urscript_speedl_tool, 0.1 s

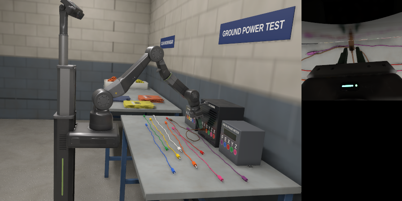R 364 445 1660, 33 94 7, 20 0 -98, 26. Base. Camera 1370, 1 17 99, 100 -7 0

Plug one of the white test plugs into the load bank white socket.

speedl(in_tool([-0.097, 0.049, -0.125, -0.20, 0.01, 0.56]), a=5)
rq_move(196)
set_base([0.000, 0.000, 0.00])
